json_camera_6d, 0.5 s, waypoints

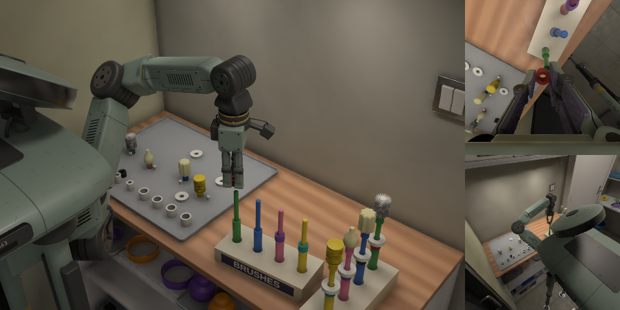R 4 47 1287, 1 82 57, -18 57 -81, 21. Base. Camera 993, -2 -82 -57
{"arm": {"position": [0.004, 0.047, 1.287], "rotation": [0.984, 0.091, -0.150, -0.175, 0.566, -0.806], "gripper": 0.021}, "base": [0.000, 0.000, 0.000]}

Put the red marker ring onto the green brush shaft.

{"arm": {"position": [0.007, 0.053, 1.281], "rotation": [0.984, 0.088, -0.153, -0.176, 0.562, -0.808], "gripper": 0.016}, "base": [-0.001, 0.000, 0.000]}
